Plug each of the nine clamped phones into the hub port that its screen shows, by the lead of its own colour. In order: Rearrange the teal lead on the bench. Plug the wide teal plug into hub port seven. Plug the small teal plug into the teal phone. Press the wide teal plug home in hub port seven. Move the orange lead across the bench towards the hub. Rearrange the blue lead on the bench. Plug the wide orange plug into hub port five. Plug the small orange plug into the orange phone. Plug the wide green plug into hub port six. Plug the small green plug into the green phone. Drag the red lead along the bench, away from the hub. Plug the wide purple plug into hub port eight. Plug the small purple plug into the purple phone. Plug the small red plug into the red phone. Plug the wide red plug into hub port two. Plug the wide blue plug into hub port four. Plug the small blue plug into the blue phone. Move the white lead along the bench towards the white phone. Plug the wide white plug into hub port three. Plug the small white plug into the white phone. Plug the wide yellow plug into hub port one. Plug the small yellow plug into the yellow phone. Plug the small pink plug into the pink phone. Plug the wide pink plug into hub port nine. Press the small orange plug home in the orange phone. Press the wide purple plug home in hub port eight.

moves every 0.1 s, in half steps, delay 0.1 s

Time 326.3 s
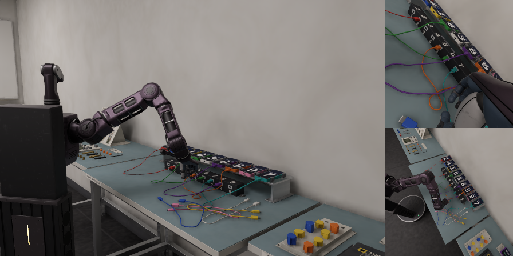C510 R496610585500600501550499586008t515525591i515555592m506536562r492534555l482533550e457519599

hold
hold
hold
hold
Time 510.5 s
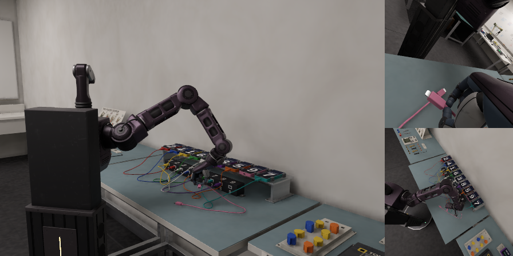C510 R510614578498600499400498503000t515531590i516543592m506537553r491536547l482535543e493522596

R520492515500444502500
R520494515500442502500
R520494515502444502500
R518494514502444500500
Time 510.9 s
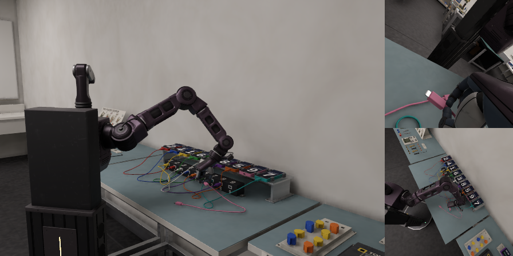C510 R515613581497600498408497461000t515531590i516543592m506537553r491536547l482535543e491523602

R518494514502444500500
R521494513500442500500
R521494513500442502500
R520494515502442502500
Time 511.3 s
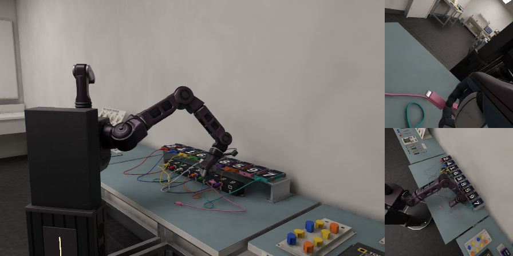C510 R520612584497600498433496426000t515531590i516543592m506537553r491536547l482535543e487523608

R521492513502444500500
R521494513502444500500
R521494513502442502500
R520494515502442502500
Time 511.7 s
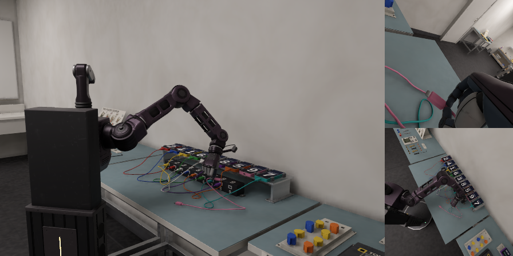C510 R525611587496600498470497405000t515531590i516543592m506537553r491536547l482535543e483521611

R522494515502444500500
R526494517502444500500
R530496520502444502500
R537498525502444502500
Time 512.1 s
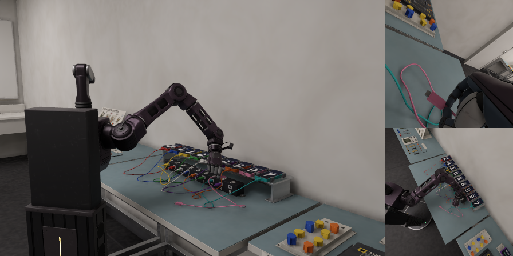C510 R530610590496600497512498401000t515531590i516543592m506537553r491536547l482535543e480519613

R550504534502446502500
R559510544502450500500
R563516548502462500500
R559516546502478500500
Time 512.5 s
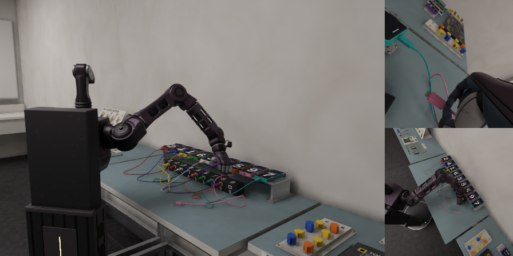C510 R542611598495600496549499413000t515531590i516543592m506537553r491536547l482535543e483523613

R546512536502488500500
R533510528
R520506519
R513504512500500498500
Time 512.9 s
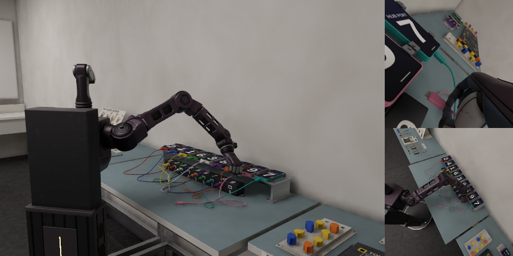C510 R551614606494600496555500417000t515531590i516543592m506537553r491536547l482535543e487530612

R505502507e503514506
Re499508506
hold
hold
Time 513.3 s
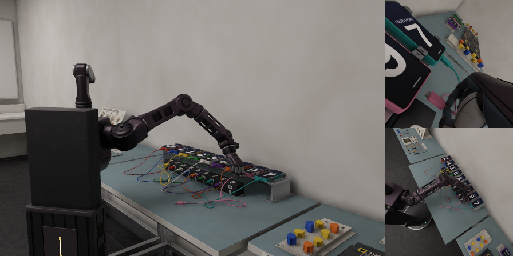C510 R553615607495600496556500417000t515531590i516543592m506537553r491536547l482535543e487531613

hold
hold
hold
R496498498
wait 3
